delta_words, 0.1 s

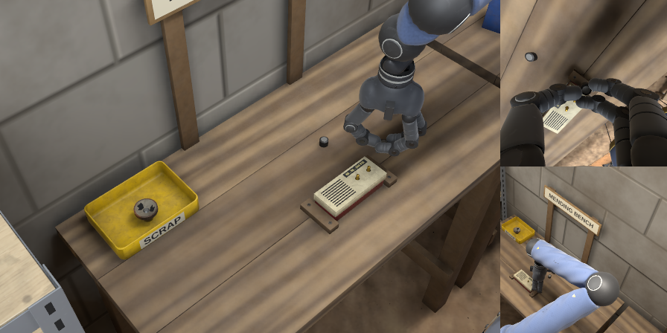R 229 901 808, 0 100 1, 97 0 -24, 0, tips 0 -14 158, 15 17 161, -15 -2 156. Base. Camera 1820, -2 76 65, 100 3 0

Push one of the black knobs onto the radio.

R left 25 down 4 near 29 tipaway 0t500510494i500485492m500498498 B500500500
